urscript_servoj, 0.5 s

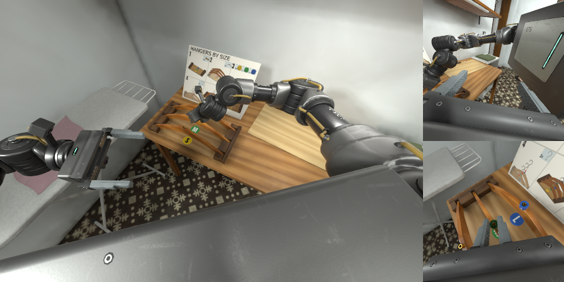R joints 71 23 -82 105 -56 -49 -58, 600 -34 142, 63 33 -71, 46 -89 0, 18. L joints 35 63 -31 142 -35 31 -108, 299 131 347, -20 -97 -12, -98 21 -6, 110. Torso joints 783. Base. Camera 118 -15 645, 52 -12 -84, -22 -97 0
servoj([1.2356, 0.3962, -1.4251, 1.8355, -0.9813, -0.8544, -1.0161]) # right
rq_move(214) # right
servoj([0.6091, 1.0980, -0.5452, 2.4821, -0.6098, 0.5464, -1.8767]) # left
rq_move(0) # left
set_torso([0.783])
set_base([0.000, 0.000, 0.0000])

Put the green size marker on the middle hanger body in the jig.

servoj([1.2383, 0.3922, -1.4257, 1.8334, -0.9915, -0.8548, -1.0093]) # right
rq_move(177) # right
set_base([0.000, 0.000, -0.0002])
